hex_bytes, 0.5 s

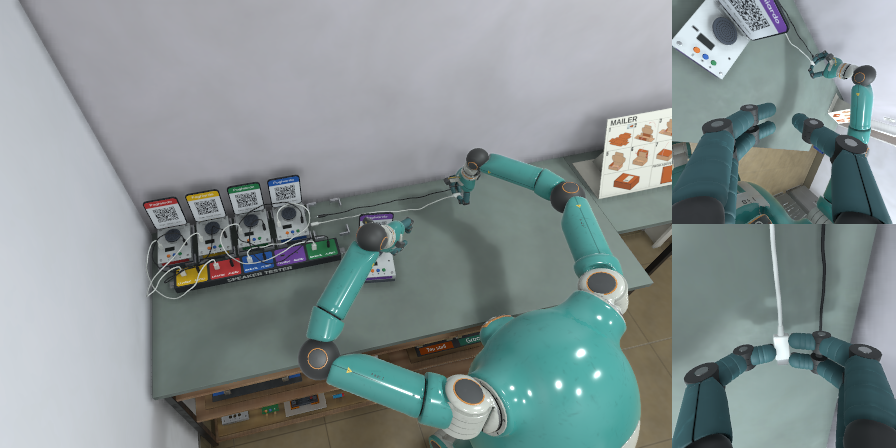R 432 1343 1121, -7 98 17, -24 -18 95, 11, tips 0 -16 129, 12 12 131, -12 12 131. L 178 1083 759, 44 72 53, 52 -69 51, 17, tips 0 18 145, 12 -17 146, -12 -17 146. Base. Camera 1388, -1 80 59, 100 1 0

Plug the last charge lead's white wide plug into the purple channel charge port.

C686654B8790A95668FFF8008008008008008008008008009397AC6F3800800800DC5800800800800800800800800800800800800
